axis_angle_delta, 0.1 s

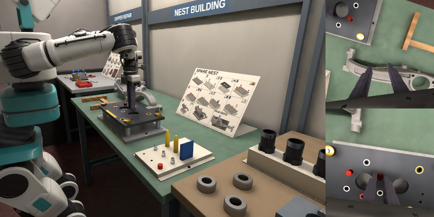R 471 -49 76, 0 0 -100, 6 -100 0, 16. L 580 202 179, 0 0 -100, -48 88 0, 44. Base. Camera 98 -1013 384, 48 83 -30, 87 -50 0

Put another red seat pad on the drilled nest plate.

right rotation: 0.39 0.82 0.42 0.1; gripper: 3.1
left position: 0.0 0.0 0.0
base: 0.0 0.0 0.0
